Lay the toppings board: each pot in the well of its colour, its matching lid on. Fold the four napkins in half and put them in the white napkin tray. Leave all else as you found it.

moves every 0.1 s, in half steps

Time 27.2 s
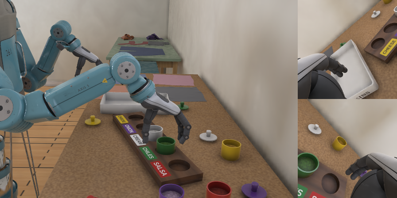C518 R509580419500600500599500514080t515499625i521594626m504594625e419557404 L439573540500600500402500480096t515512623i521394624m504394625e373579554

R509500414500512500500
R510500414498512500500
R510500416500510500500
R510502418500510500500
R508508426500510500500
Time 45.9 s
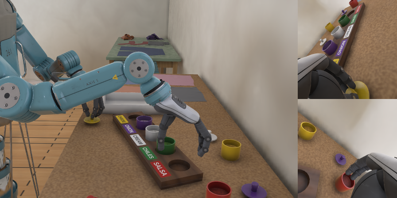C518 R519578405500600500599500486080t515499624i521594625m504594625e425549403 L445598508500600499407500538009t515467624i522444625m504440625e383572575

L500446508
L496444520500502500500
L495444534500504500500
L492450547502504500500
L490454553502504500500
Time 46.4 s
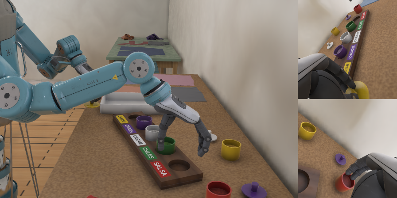C518 R519578405500600500599500486080t515499624i521594625m504594625e425549403 L444584515500600500408500540009t515467624i522444625m504440625e387569579

L491462551500504500500
L492468545500504500500t501493499i499504499m500504499e497480540
L495478534t501494499m500503499
L497484522500502500500i499503499
L498492510
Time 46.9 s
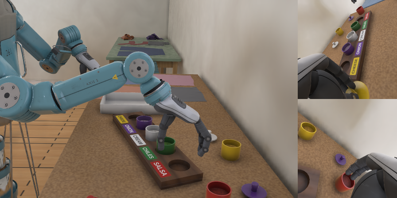C518 R519578405500600500599500486080t515499624i521594625m504594625e425549403 L443577525500600500409501542009t516467624i521444625m504441625e386565588

hold
hold
L502500500
R497500497
R492500492500502500500 L500500500 B502500502
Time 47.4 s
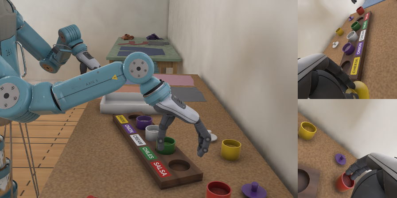C518 R518578405500600500599500486080t515499624i521594625m504594625e425549403 L443576526500600500409501543009t516467624i521444625m504441625e386565588

R485500484 B504500505
R480500479500504500500 B506501507
R475500476 B508501509
R467500472500504500500 B509500510
R464500466500506502500 B510500512
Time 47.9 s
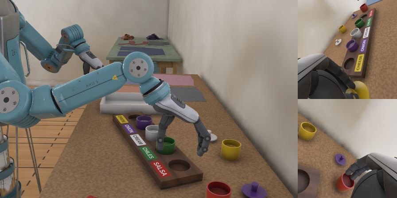C518 R518578405500600500599500486080t515499624i521594625m504594625e426552401 L445576530500600499408501540009t516467624i521444625m504441625e386565590

R459502460500506502500 B512500513
R456500458500506500500 B513500514
R452502457500506500500 B514500515
R449500452500506500500 B515501517
R446500449500508502500 B515501518
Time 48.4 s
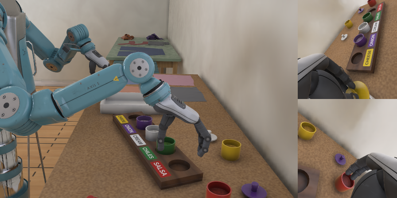C518 R519578405501600500599499486080t515499624i521594625m504594625e427554397 L451576537500600500406501534009t516467624i521444625m504441625e388565594

R446500449500508502500 B515500518
R444500449500508500500 B516500518
R444502447500508500500 B516500518
R444500449500508502500 B516501518
R446500449500506502500 B516501517
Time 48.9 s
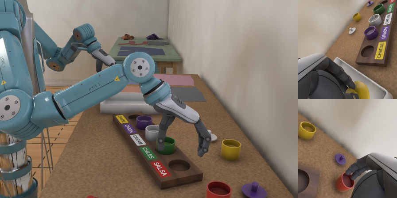C518 R519577405500600500599500486080t515499624i521594625m504594625e428556396 L456576546500600500404501527009t516467624i521444625m504441625e389565599

R447500452500506502500 B515500517
R449502452502508502500 B514500516
R451500454500508500500 B514500516
R456500460500506500500 B513501514
R461500463500504502500 B511501513
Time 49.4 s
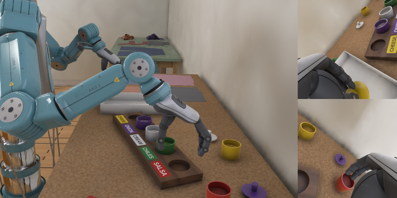C518 R519578405500600500599500486080t515499624i521594625m504594625e429558399 L460576555500600500402501522009t516467624i521444625m504441625e390565603

R464500466500504502500 B510500512
R468500470500504500500 B509500510
R475502476500504500500 Lt499494498m500504498 B508500508
R480500481 B506500506
R486498487500502500500 B504500505
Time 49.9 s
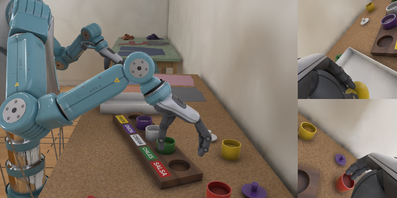C518 R519577405500600500599500486080t515499624i521594625m504594625e429559402 L462576559500600500402501518009t515467624i521444625m504441625e391565606

R492500492
hold
R498500498
hold
hold
hold
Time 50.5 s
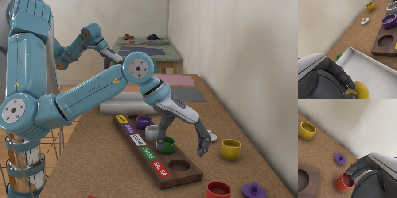C518 R518577404500600500599500486080t515499624i521594625m504594625e429560402 L462576559500600500402501518009t515467624i521444625m504441625e391565606

R511502494
R525502487
R539504482
R548506476
R555506471
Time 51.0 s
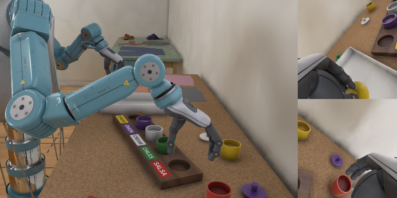C518 R526579401500600500599500486080t515499624i521594625m504594625e435557402 L462576559501600500402501518009t515467624i521444625m504441625e391565606

R560506470
R557512474
R550518476
R537522479
R526524485
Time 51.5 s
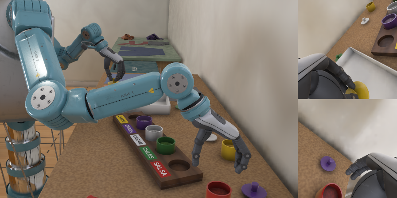C518 R539582394500600501599500486080t515499624i521594625m504594625e446552402 L462576559501600500402501518009t515467624i521444625m504441625e391565606

R514524493
R504520499498498500500
R500512500
hold
hold
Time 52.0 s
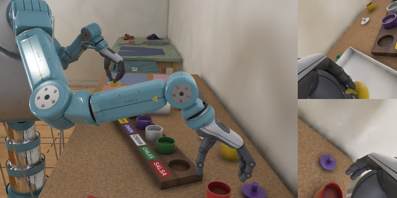C518 R541586393500600500599500487080t515499624i521594625m504594625e447552403 L462576559500600500402501518009t515467624i521444625m504441625e391565606

hold
R500508502
R500516502
R500524500
R500528500
R500534502
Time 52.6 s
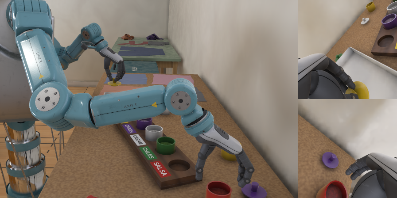C518 R541591393500600500599500487080t515499624i521594625m504594625e446553404 L462576559500600500402501518009t515467624i521444625m504441625e391565606

R500534502
R500532502
R500528500
R500520500
R500512500
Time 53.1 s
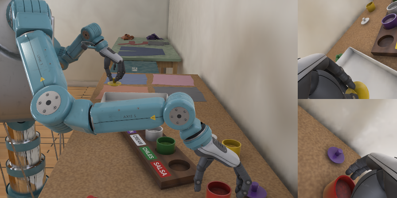C518 R541598393500600500599500487080t515499624i521594625m504594625e446556405 L462576559500600500402501518009t515467624i521444625m504441625e391565606

R500506500
hold
hold
Rt501503500i500497500m500497500
Rt501505500i500495500m500495500
Rt500505500i500495500
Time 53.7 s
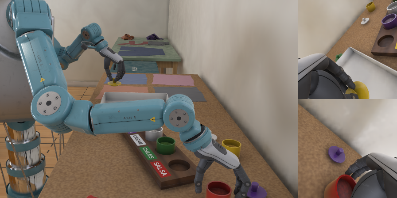C518 R541599393500600500599500487073t515503624i521591625m504590625e446556406 L462576559500600500402501518009t515467624i521444625m504441625e391565606

Rt500505500i500495500m500495500
Rt500505500i500495500m500495500
Rt500505500i500495500m500495500
Rt500505500i500495500m500495500
Rt500505500i500495500m500495500
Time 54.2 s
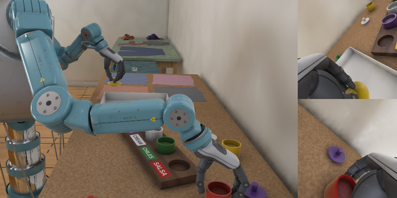C518 R541599393500600500599500487058t515510624i521583625m504583625e446556406 L462576559500600500402501518009t515467624i521444625m504441625e391565606

Rt500504500i500495500m500495500 Lt501493498
Rt500504500i500495500m500495500
Rt500501500i500499500m501500500
Rt500506500i500497500m500499500
Rt500511499i500494499m500497499
Rt501514499i500492499m500496499
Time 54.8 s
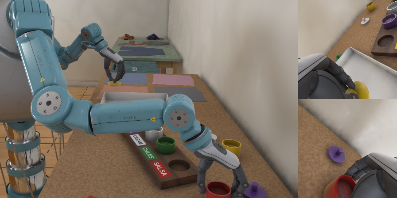C518 R541599393500600500599500487053t515512624i521580625m504581625e446556406 L462576559500600500402501518009t515467624i521444625m504441625e391565606

Rm500496499
Rt501514498i500491499m500494499
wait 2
R500486500
R500468500
R500450500
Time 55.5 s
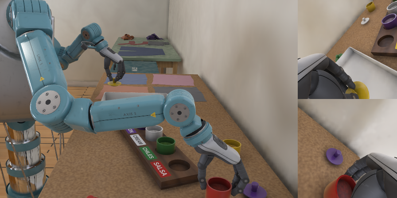C518 R541595393500600500599500487051t515513624i522579625m504580625e446555405 L462576559500600500402501518009t515467624i521444625m504441625e391565606

R500440502
R494440511500498500500
R487448524500496500500
R475468542500490500500
R468484554502486500500
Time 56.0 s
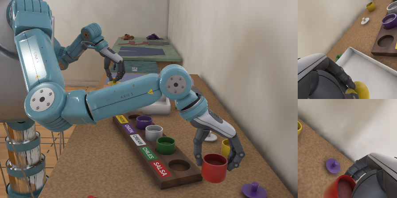C518 R537583400500600499600500492051t515513624i522579625m504580625e444553402 L462576559500600500402501518009t515467624i521444625m504441625e391565606

R462496563502482500500
R459498565500482500500
R457500566500482502500
R459500567502482502500
R461502567502482500500
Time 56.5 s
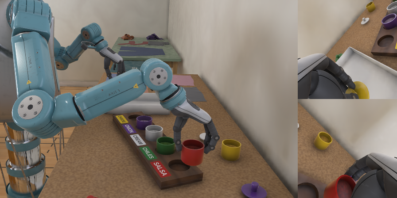C518 R527583417500600500600500508051t515513624i522579625m504580625e437558403 L462576559500600500402500518009t515467624i521444625m504441625e391565606

R462508561502482500500
R471514547500486500500
R481520533500492500500
R490522516
R497522505
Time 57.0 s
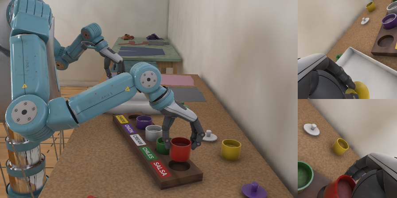C518 R521587427501600500599500516051t515513624i522579625m504580625e431562405 L462576559500600500402501518009t515467624i521444625m504441625e391565606

R500514500
hold
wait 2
R500502498 Lt499494498
R500506498
R500510500
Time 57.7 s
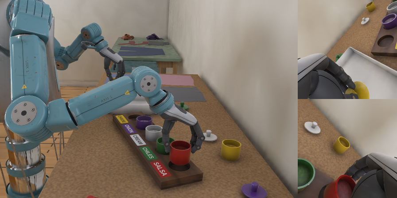C518 R521589426500600500599500516051t515513624i522579625m504580625e431562405 L462576559500600500402501518009t515467624i521444625m504441625e391565606

R500514500
R500516500
R500518500
R500518500
R500516500
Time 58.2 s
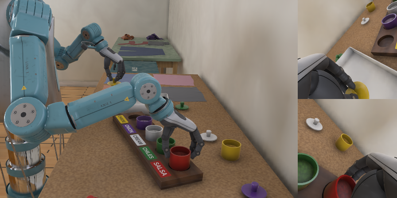C518 R521594426500600500599500516051t515513624i522579625m504580625e430563406 L462576559500600500402501518009t515467624i521444625m504441625e391565606

R500514500
R500512500
R500510500
R500506500
hold
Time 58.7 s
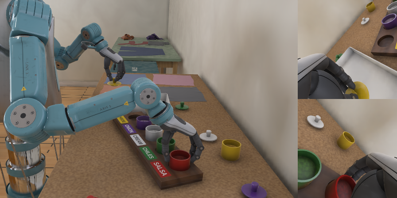C518 R522597426500600500599500516051t515513624i522579625m504580625e429564407 L462576559500600500402501518009t515467624i521444625m504441625e391565606

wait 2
Rt500507500i499495500m500497500
R500500500t499500500i500499500m500499500
Rt500499500i500501500m500501500
Rt500499500i500502500m500502500
Rt500499500i500503500m500503500
Rt500498500i500503500m500503500
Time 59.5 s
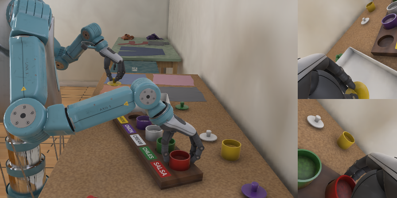C518 R522597426500600500599500516056t515511624i521582625m504582625e429564407 L462576559500600500402501518009t515467624i521444625m504441625e391565606

Rt500492500i500508500m500508500
Rt500489500i500511500m500511500
hold
hold
hold
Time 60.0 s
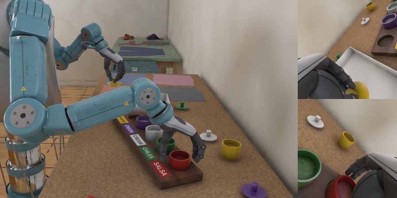C518 R522597426500600500599500516079t515499624i522593625m504594625e429564407 L462576559500600500402501518009t515467624i521444625m504441625e391565606

hold
Lt501493498
hold
hold
R500484500
R500464500
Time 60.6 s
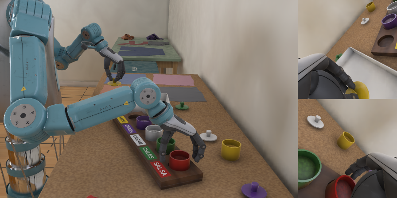C518 R522596426500600500599500516080t515499624i522594625m504594625e429564407 L462576559500600500402501518009t515467624i521444625m504441625e391565606

R502446502
R507440504
R524446513
R542458523
R558478533
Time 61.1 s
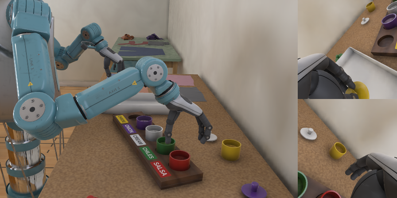C518 R526582429500600500599500516080t515499624i522594625m504594625e438559405 L462576559501600500402501518009t515467624i521444625m504441625e391565606

R571492540
R577498543
R578500546
R578500546
R578500546
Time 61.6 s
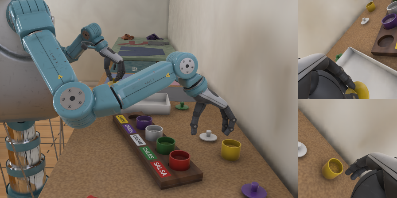C518 R546581440500600500599500516080t515499624i522594625m504594625e457555413 L462576559501600500402501518009t515467624i521444625m504441625e391565606

R576502545
R574506545
R561510538
R545516528
R525522516
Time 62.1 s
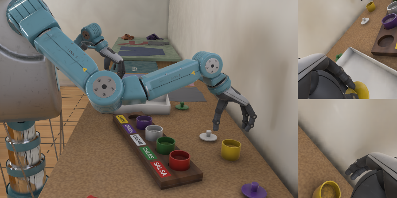C518 R563583449500600500599500516080t515499624i522594625m504594625e472551427 L462576560500600500402501518009t515467624i521444625m504441625e391565606

R509524506
R502516502
hold
R500502500
hold
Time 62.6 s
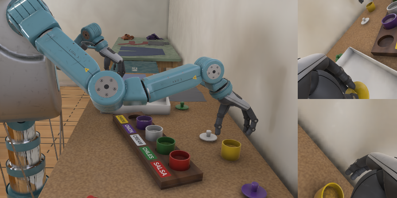C518 R564586450500600500599500516080t515499624i522594625m504594625e472552429 L462576559500600500402501518009t515467624i521444625m504441625e391565606

hold
R500506500
R500514500
R500524500
R500530500
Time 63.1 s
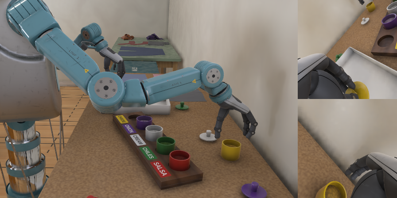C518 R564590450500600500599500516080t515499624i522594625m504594625e471552429 L462576559500600500402501518009t515467624i521444625m504441625e391565606

R500534500
R500534502
R500532502
R500526500
R500520500
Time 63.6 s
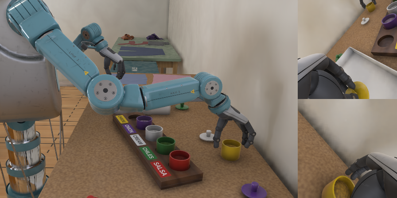C518 R564598450500600500599500516080t515499624i522594625m504594625e470554430 L462576559500600500402501518009t515467624i521444625m504441625e391565606

R500514500
hold
hold
hold
Rt500505500i500495500m501495500
hold
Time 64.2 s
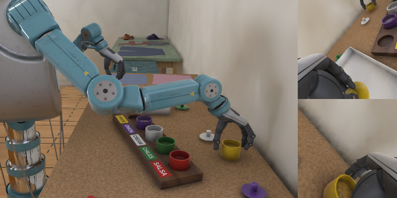C518 R565599450500600500599500516075t515501624i522591625m504591625e470555431 L462576559500600500402501518009t515467624i521444625m504441625e391565606

Rt500505500i500495500m500495500
Rt500505500i500495500m500495500
Rt500505500i500495500m500495500
Rt500505500i500495500m500495500
Rt500505500i500495500m500495500 Lt499494499
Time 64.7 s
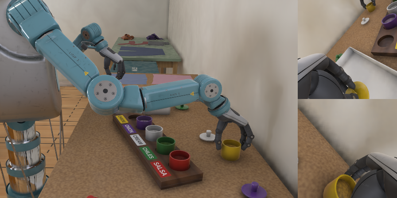C518 R564599450500600500599500516060t515509624i521583625m504584626e470555431 L462576559500600500402501518009t515467624i521444625m504441625e391565606

Rt500504500i500495500m500495500
Rt500504500i500495500m500495500
Rt500504500i499500500m500495500
Rt500502500i500499500m500499500
Rt500507499i500496499m500499499
Rt500512499i500492499m500497499 Lt500493498
Rt500513499i500491499m500495499
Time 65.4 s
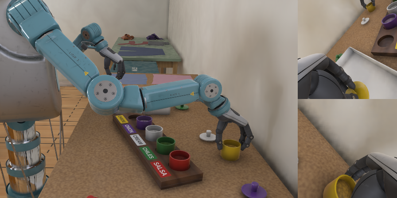C518 R564599450500600500599500516052t515513624i521580625m504580625e470555431 L462576559500600500402501518009t515467624i521444625m504441625e391565606

Rt501514499i499490499m500494499 Lt501492498
Rm500494499
hold
Lt500493498
hold
R498498500
R498484500
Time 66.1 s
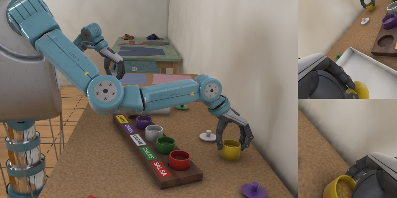C518 R564599450500600500599500516051t515513624i521579625m504579625e470555431 L462576559500600500402501518009t515467624i521444625m504441625e391565606

R500464500
R502442500
R500430502
R492426507
R481434514500498502500
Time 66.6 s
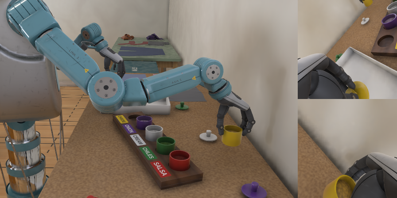C518 R564585451501600500599499516051t515513624i521579625m504579625e472552428 L462576559500600500402501518009t515467624i521444625m504441625e391565606

R461456528500494502500
R446478543500490500500
R434494551500490500500
R428498556502490500500
R428500558502488502500
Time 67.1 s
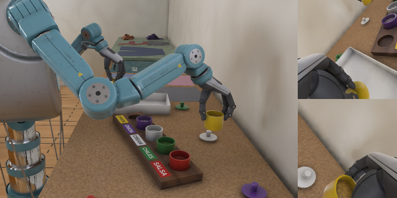C518 R550579462501600500597499524051t515513624i521579625m504579625e466556425 L462576559500600500402500518009t515467624i521444625m504441625e391565606

R428502558500488502500
R428502558500488502500
R426502556502490502500
R428500556502490500500
R428500556500488500500t500514498i500491499
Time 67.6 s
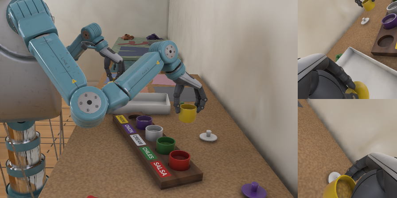C518 R531579477501600500594499533051t515513624i521579625m504579625e459562425 L462576559500600500402500518009t515467624i521444625m504441625e391565606

R428500556500488502500
R428500556500490502500
R428500558500490500500
R428498556500488500500
R428500556502488502500
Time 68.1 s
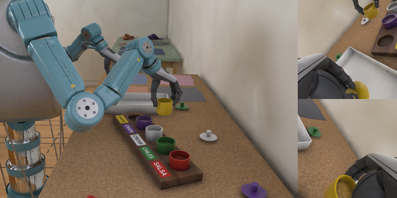C518 R512579492501600500591499542051t515513624i521579625m504579625e456567429 L462576559500600500402500518009t515467624i521444625m504441625e391565606

R428500556500490502500
R428500556500490500500
R428500556500488500500
R434506551500488502500
R441512546500490502500
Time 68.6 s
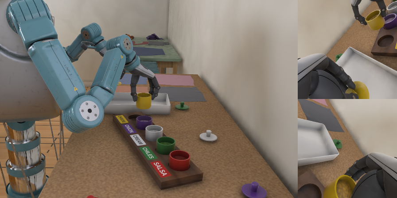C518 R494580507500600499586500551051t515513624i521579625m504579625e453571437 L462576559500600500402500518009t515467624i521444625m504441625e391565606

R458526532
R478538518502498500500
R490538506
R498530502
R500516500
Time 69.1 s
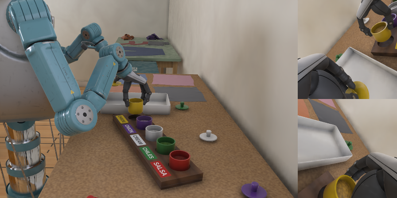C518 R488588512500600500585500553051t515513624i521579625m504579625e448574438 L462576559500600500402501518009t515467624i521444625m504441625e391565606

hold
hold
hold
R502502500
R502506500
R502510498
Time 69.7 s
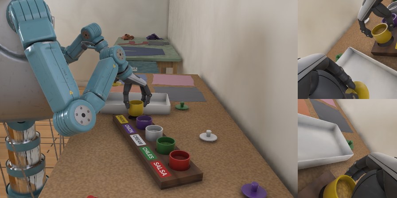C518 R488589512500600500585500553051t515513624i521579625m504579625e447574437 L462576559500600500402501518009t515467624i521444625m504441625e391565606

R502514498
R502516500
R500516502
R500516500
R500518500
